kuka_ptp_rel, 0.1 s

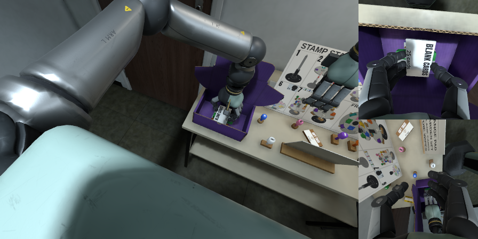R joints 125 29 -129 92 -69 30 -26, 581 -223 263, 0 0 -100, -100 10 0, 42, tips 0 -31 145, 23 29 146, 0 29 147, -23 29 147. L joints 95 7 -115 81 -66 8 74, 547 14 66, 0 -1 -100, 1 100 -1, 52, tips 0 36 144, 23 -33 147, 0 -33 147, -23 -33 147. Torso joints 756. Base. Head 25 60. Camera 117 27 665, 45 21 -87, 42 -91 0

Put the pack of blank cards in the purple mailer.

R: PTP_REL {A1 -0.02, A2 -0.04, A3 -0.02, A4 -0.08, A5 0.00, A6 0.04, A7 -0.04}
R: GRIP(41.7)
L: PTP_REL {A1 -0.01, A2 -0.03, A3 -0.02, A4 -0.09, A5 0.01, A6 0.05, A7 -0.05}
L: GRIP(36.6)
L: SET_thumb({thumb_x 0.0, thumb_y 2.7, thumb_z 0.8})
L: SET_index({index_x 0.0, index_y -1.4, index_z 0.9})
L: SET_middle({middle_x 0.0, middle_y -0.6, middle_z 1.1})
